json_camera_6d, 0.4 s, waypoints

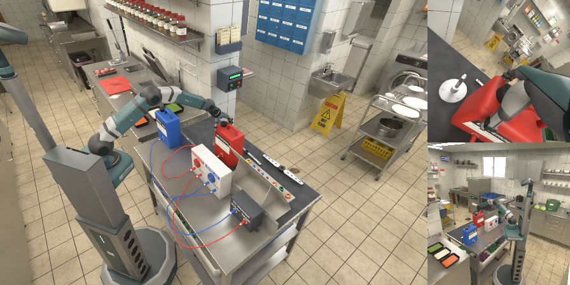R 58 -107 1539, 1 77 63, 84 -35 42, 96, tips 13 -9 122, 22 112 120, 5 112 122. Base. Camera 1138, 1 -77 -64
{"arm": {"position": [0.058, -0.107, 1.539], "rotation": [-0.546, -0.529, 0.650, 0.838, -0.350, 0.419], "gripper": 0.096, "thumb": [0.013, -0.009, 0.122], "index": [0.022, 0.112, 0.120], "middle": [0.005, 0.112, 0.122]}, "base": [0.000, 0.000, 0.000]}

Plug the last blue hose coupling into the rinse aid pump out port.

{"arm": {"position": [0.056, -0.105, 1.535], "rotation": [-0.540, -0.532, 0.652, 0.842, -0.348, 0.413], "gripper": 0.096, "thumb": [0.011, -0.018, 0.118], "index": [0.021, 0.119, 0.115], "middle": [0.004, 0.119, 0.118]}, "base": [0.000, 0.000, 0.000]}
